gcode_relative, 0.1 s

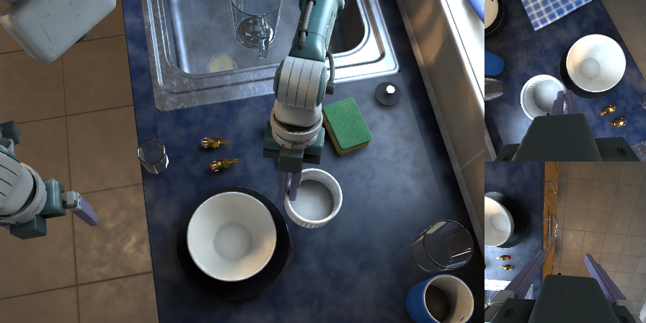R 394 -34 184, 0 0 -100, 0 -100 0, 80. L 389 308 128, 34 -7 -94, -34 -94 -5, 6. Camera 602 200 903, -34 6 -94, 18 98 0

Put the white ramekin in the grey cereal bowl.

T2 G91 G1 X4.9 Y-23.2 Z0.8 A0.0 B0.0 C0.0 S0.2
